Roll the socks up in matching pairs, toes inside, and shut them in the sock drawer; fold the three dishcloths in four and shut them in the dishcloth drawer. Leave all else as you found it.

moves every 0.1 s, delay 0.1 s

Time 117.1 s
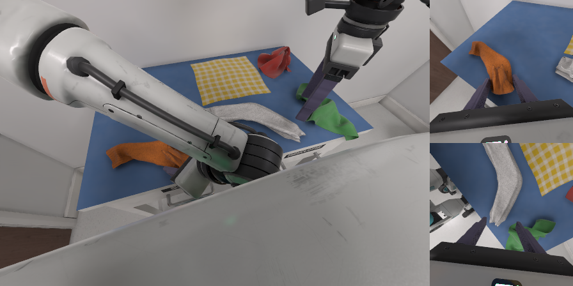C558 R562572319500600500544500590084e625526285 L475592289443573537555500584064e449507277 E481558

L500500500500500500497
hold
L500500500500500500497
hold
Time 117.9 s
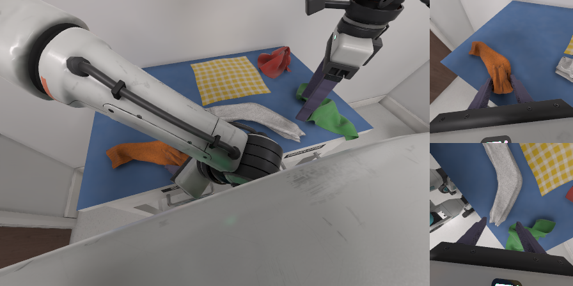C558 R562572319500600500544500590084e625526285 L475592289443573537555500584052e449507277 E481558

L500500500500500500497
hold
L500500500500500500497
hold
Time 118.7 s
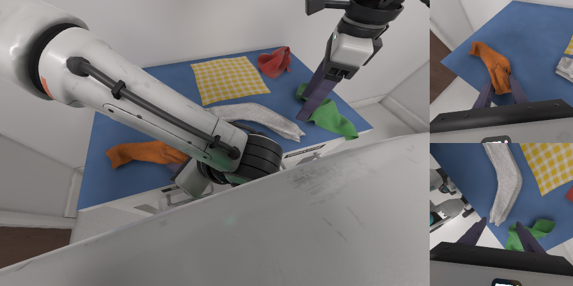C558 R562572319500600500544500590084e625526285 L475592289443573537555500584041e449507277 E481558

L500500500500500500497
hold
L500500500500500500497
hold
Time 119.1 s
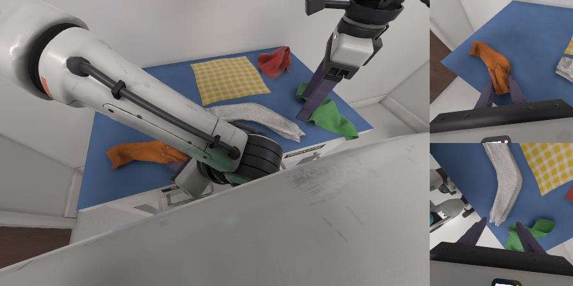C558 R562572319500600500544500590084e625526285 L475592289443573537555500584035e449507277 E481558

L500500500500500500497
hold
L500500500500500500497
hold
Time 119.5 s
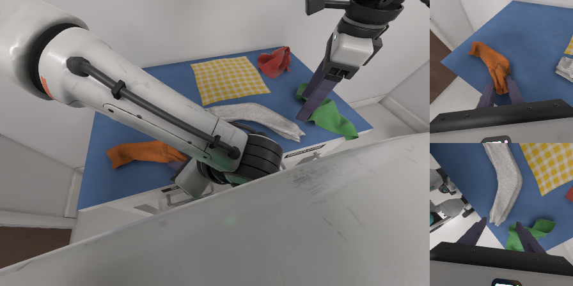C558 R562572319500600500544500590084e625526285 L475592289443573537555500584029e449507277 E481558

L500500500500500500497
hold
L500500500500500500497
hold
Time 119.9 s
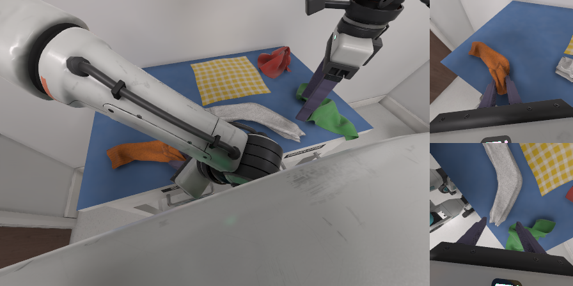C558 R562572319500600500544500590084e625526285 L475592289443573537555500584023e449507277 E481558

L500500500500500500497
hold
L500500500500500500497
hold
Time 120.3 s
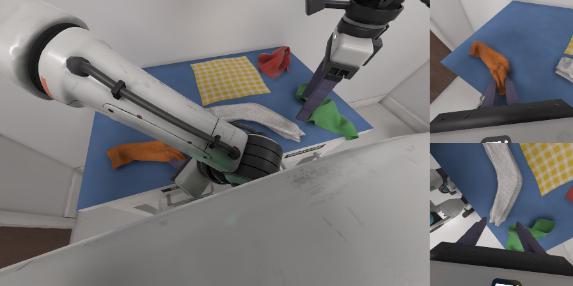C558 R562572319500600500544500590084e625526285 L475592289443573537555500584018e449507277 E481558

L500500500500500500497
hold
L500501500500500500497
hold
L500500500500500500497
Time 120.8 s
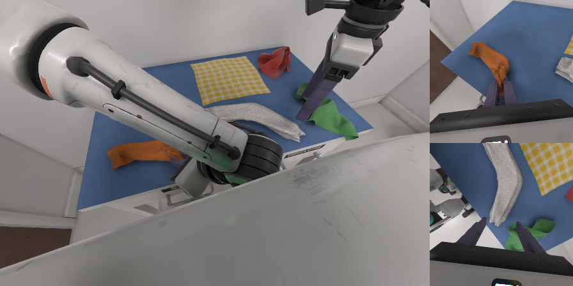C558 R562572319500600500544500590084e625526285 L475592289443573537555500584012e449507277 E481558

hold
hold
hold
L500494500497499495500
L499489501494499490500
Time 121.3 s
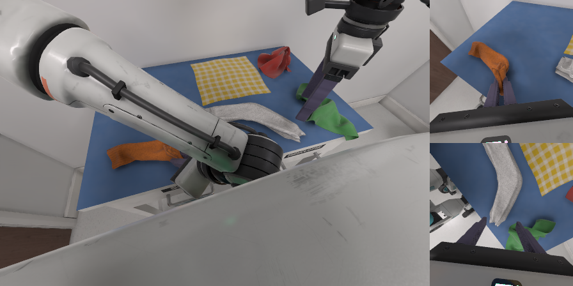C558 R562572319500600500544500590084e625526285 L475592289444574536555500584010e449507277 E481558

L498486501493499488500
L498486501492498487500
L498487501491497486500
L497489501491496486500
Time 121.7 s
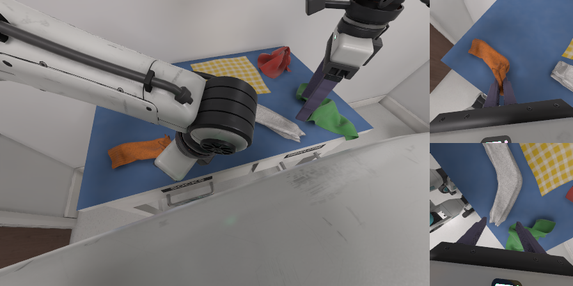C558 R562572319499600500544500590084e625526285 L474586289459587526552500585010e433505275 E481558

L497490501492495486500
L497490501492495485500
L496491502492495485500
L496492502492495485500
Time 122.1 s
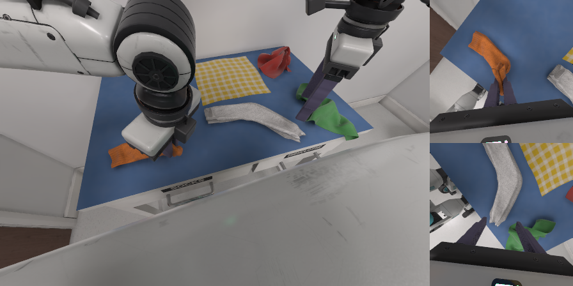C558 R562572319499600500544500590084e625526285 L473581290479597512546499589010e416507270 E481558

L496494502492495485500
L496495502493494486500
L495497501494494486500
L496498502496494486500
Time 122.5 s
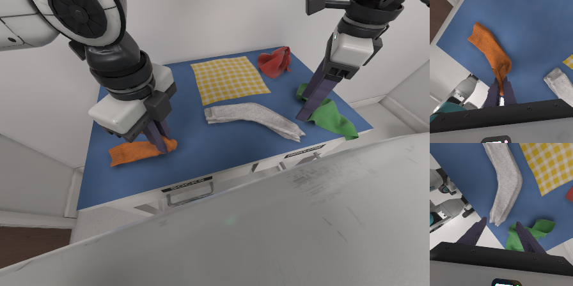C558 R562572319499600500544500590084e625526285 L471578291501600500538500592010e402514264 E481558

L495498502496494487500
L495498501496494488500
L495499501496494487500
L494499502496494487500e481513482
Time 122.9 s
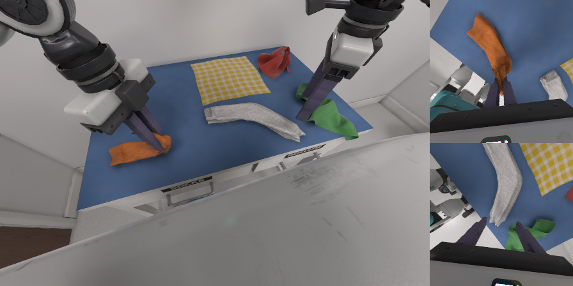C558 R562572319499600500544500590084e625526285 L469578291522597495530498596010e392521257 E481558

L494499502496494488500e483511482
L494499502497494488500
L494499502497494487500
L494500501496493487500
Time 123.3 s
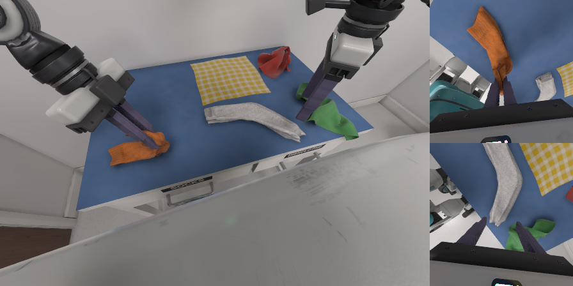C558 R562572319499600500544500590084e625526285 L467577292539592493521499598010e384526249 E481558

L493502501497493486500
L491503502499493485500
L490505502499492485500
L490506502499492484500
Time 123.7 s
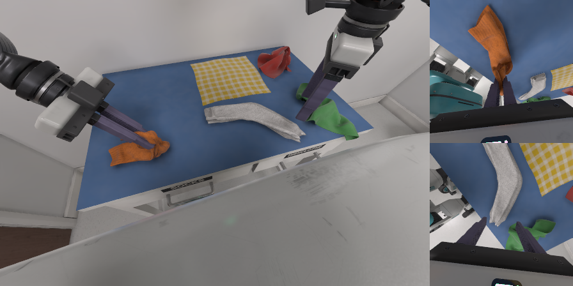C558 R562572319499600500544500590084e625526285 L463578293561579496509499600010e377534239 E481558

L490507501499493485500
L490508501499493486500
L492507501499494488500
L494505501500496491500
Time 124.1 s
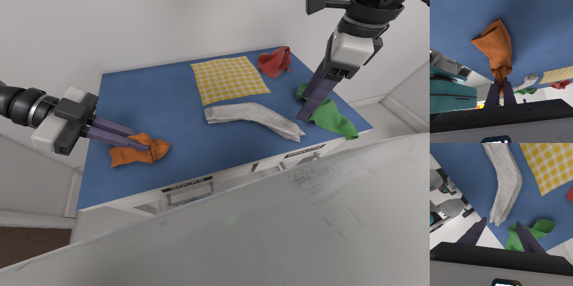C558 R562572319499600500544500590084e625526285 L459581293576565501499499600010e373542226 E481558

L497502501500498496500
L499501500
hold
hold
L500500500500499500500
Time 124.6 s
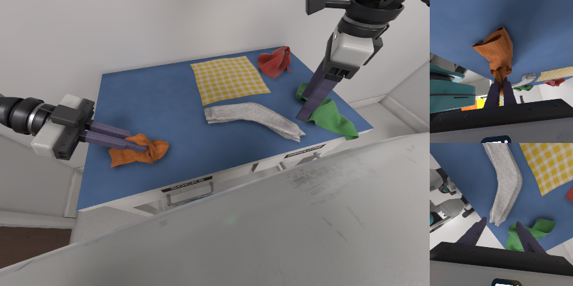C558 R562572319500600500544500590084e625526285 L457582294581559504495500600009e372545222 E481558

L496501500500498499500
L491502499500496498500e497497488
L488503499500495498500
L488504498500496498500
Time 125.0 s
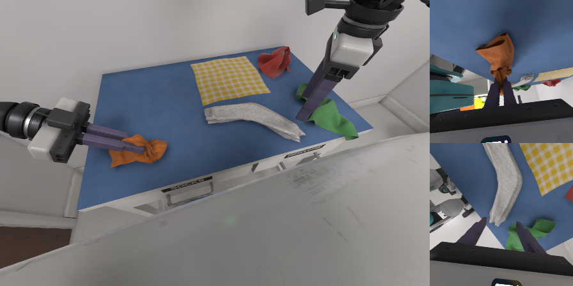C558 R562572319500600500543500590084e625526285 L455583293582557508491500600009e371545219 E481558

L489506499500497498500
L491507500500497499497
L493508499500497500500
L494507499
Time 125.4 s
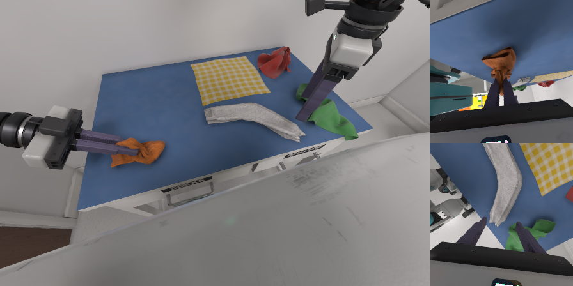C558 R562572319500600500543500590084e625526285 L450585293583555512486500599009e371545214 E481558

hold
L499501500
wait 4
L500500500500499500540
L500500500500499500540
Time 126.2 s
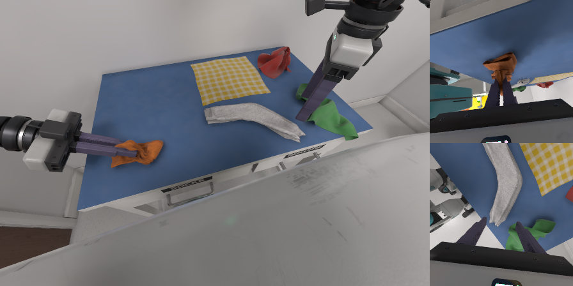C558 R562572319500600500544500590084e625526285 L449587293582555513485500599008e370545213 E481558

L499500500500500500540
L500500500500500500540
L501500500500500500540
L500500500500500500540
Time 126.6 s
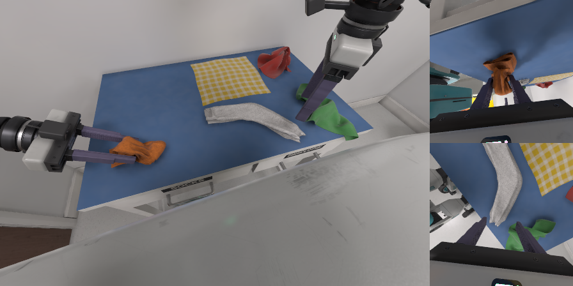C558 R562572319500600500544500590084e625526285 L449587293582555513484500599046e370545213 E481558

L500500500500500500540
L500500500500500500540
L500500500500500500540
L500500500500500500540
L500500500500500500533
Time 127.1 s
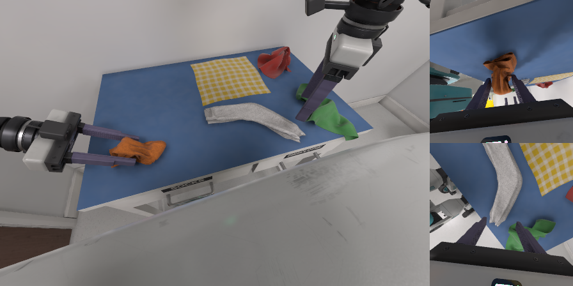C558 R562572319500600500544500590084e625526285 L449587293582555513484500599069e370545213 E481558

hold
hold
hold
hold
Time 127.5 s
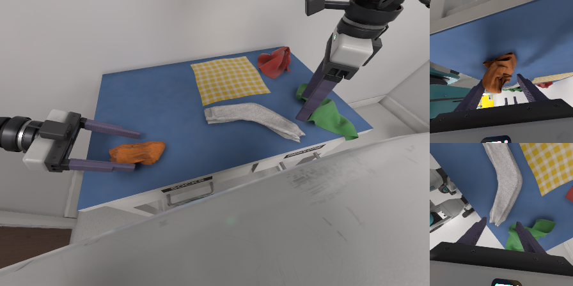C558 R562572319500600500544500590084e625526285 L449587293582555513484500599091e370545213 E481558

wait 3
L500499500500500500505
L500498499500500500509
L499497499
L499496499500500500514
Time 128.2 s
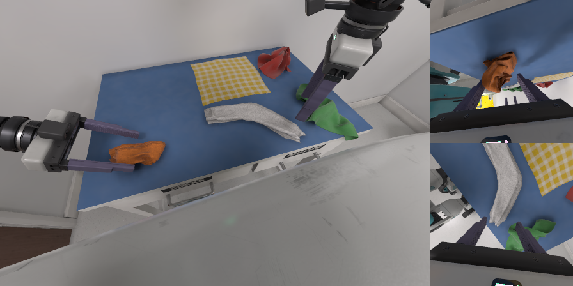C558 R562572319500600500544500590084e625526285 L449586292582555513484500599091e370545212 E481558

L500496498
L500496498500500500504
L499495498
L498495499
